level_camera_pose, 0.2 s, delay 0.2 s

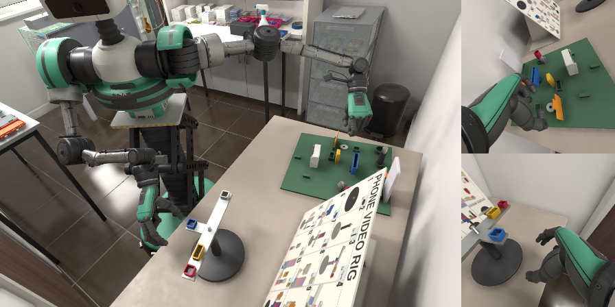R -248 639 403, 52 82 -25, -43 0 -90, 72, tips 15 3 124, 24 90 126, 6 91 125, -10 40 66, -21 39 60. L 347 636 752, -9 100 -3, 5 4 100, 25, tips 16 -19 106, 16 -74 107, 6 -43 74, -10 -40 66, -22 -39 59. Base. Camera 721, -8 68 73, 99 12 0
R438660351552582475457500410072t500500500i500500500m500500500r500500500l500500500 L587659438491600497505504600025t500500500i500500500m500500500r500500500l500500500 B500500500

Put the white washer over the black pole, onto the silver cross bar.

Rl501500499 L587671437499600500522501597025t500501500i499500500
